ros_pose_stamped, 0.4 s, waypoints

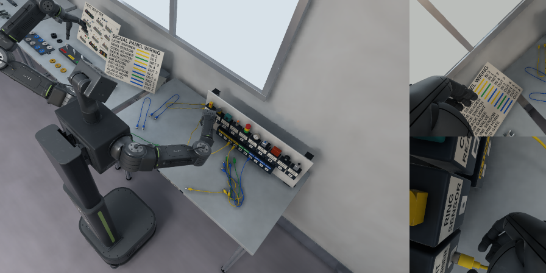R 677 -121 157, 53 75 -39, -6 -42 -91, 15, tips 14 20 90, 14 58 91, 5 37 65, -8 34 56, -18 33 50. L 291 446 586, 0 0 -100, -100 0 0, 81, tips 13 10 103, 18 -89 104, 3 -90 105, -11 -90 102, -24 -88 86. Base. Camera -247 -717 1390, 52 32 -79, 65 -75 13
right_pose: {position: {x: 0.6774, y: -0.1207, z: 0.1574}, orientation: {x: -0.814, y: 0.176, z: -0.218, w: 0.509}}
right_gripper: {position: 0.0148}
right_thumb: {thumb_x: 0.0140, thumb_y: 0.0203, thumb_z: 0.0904}
right_index: {index_x: 0.0141, index_y: 0.0584, index_z: 0.0914}
right_middle: {middle_x: 0.0054, middle_y: 0.0369, middle_z: 0.0654}
right_ring: {ring_x: -0.0082, ring_y: 0.0335, ring_z: 0.0558}
right_little: {little_x: -0.0178, little_y: 0.0327, little_z: 0.0502}
left_pose: {position: {x: 0.2908, y: 0.4458, z: 0.5864}, orientation: {x: 0.707, y: -0.707, z: 0.000, w: 0.002}}
left_gripper: {position: 0.0806}
left_thumb: {thumb_x: 0.0126, thumb_y: 0.0104, thumb_z: 0.1033}
left_index: {index_x: 0.0177, index_y: -0.0890, index_z: 0.1042}
left_middle: {middle_x: 0.0033, middle_y: -0.0895, middle_z: 0.1052}
left_ring: {ring_x: -0.0105, ring_y: -0.0901, ring_z: 0.1021}
left_little: {little_x: -0.0237, little_y: -0.0879, little_z: 0.0857}
base: {forward: 0.0000, left: 0.0000, turn_left: 0.000}

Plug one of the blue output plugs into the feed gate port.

right_pose: {position: {x: 0.6352, y: -0.1305, z: 0.1679}, orientation: {x: -0.817, y: 0.171, z: -0.214, w: 0.508}}
right_gripper: {position: 0.0147}
right_thumb: {thumb_x: 0.0142, thumb_y: 0.0203, thumb_z: 0.0909}
right_index: {index_x: 0.0142, index_y: 0.0582, index_z: 0.0919}
right_middle: {middle_x: 0.0053, middle_y: 0.0369, middle_z: 0.0625}
right_ring: {ring_x: -0.0083, ring_y: 0.0342, ring_z: 0.0566}
right_little: {little_x: -0.0174, little_y: 0.0327, little_z: 0.0498}
left_pose: {position: {x: 0.2894, y: 0.4448, z: 0.5870}, orientation: {x: 0.707, y: -0.707, z: 0.000, w: 0.001}}
base: {forward: -0.0002, left: 0.0002, turn_left: 0.000}
